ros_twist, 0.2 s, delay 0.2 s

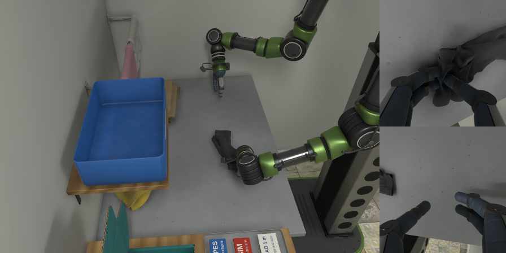R 438 -316 97, -2 17 -98, 9 -98 -17, 39, tips 0 -29 145, 12 28 146, -12 28 146. L 396 78 21, -2 -41 -91, -5 -91 41, 2, tips 0 10 144, 12 -10 145, -12 -10 145. Base. Camera 599 876 1001, -1 -73 -68, -100 4 -3

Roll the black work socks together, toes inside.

right_twist: {linear: {x: 0.000, y: 0.000, z: 0.000}, angular: {x: 0.00, y: 0.00, z: 0.00}}
right_gripper: {position: 0.039}
right_thumb: {thumb_x: 0.000, thumb_y: 0.000, thumb_z: 0.000}
right_index: {index_x: 0.000, index_y: 0.000, index_z: 0.000}
right_middle: {middle_x: 0.000, middle_y: 0.000, middle_z: 0.000}
left_twist: {linear: {x: -0.009, y: 0.077, z: -0.003}, angular: {x: 0.00, y: 0.00, z: 0.00}}
left_gripper: {position: 0.000}
left_thumb: {thumb_x: 0.000, thumb_y: 0.000, thumb_z: 0.000}
left_index: {index_x: 0.000, index_y: 0.000, index_z: 0.000}
left_middle: {middle_x: 0.000, middle_y: 0.000, middle_z: 0.000}
cmd_vel: {linear: {x: 0.000, y: 0.000}, angular: {z: 0.00}}
